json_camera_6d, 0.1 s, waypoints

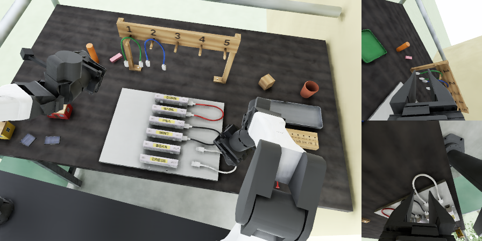R 167 125 772, -32 34 89, -67 59 -46, 35. L -301 -193 724, 13 -57 81, 48 -68 -55, 30. Camera 781, 3 -45 -89
{"right": {"position": [0.167, 0.125, 0.772], "rotation": [0.675, 0.737, -0.038, -0.666, 0.587, -0.461], "gripper": 0.035}, "left": {"position": [-0.301, -0.193, 0.724], "rotation": [-0.867, -0.462, -0.188, 0.482, -0.681, -0.551], "gripper": 0.030}}

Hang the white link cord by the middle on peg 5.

{"right": {"position": [0.179, 0.124, 0.775], "rotation": [0.619, 0.783, -0.057, -0.715, 0.531, -0.455], "gripper": 0.035}, "left": {"position": [-0.300, -0.193, 0.724], "rotation": [-0.867, -0.459, -0.192, 0.482, -0.676, -0.558], "gripper": 0.030}}
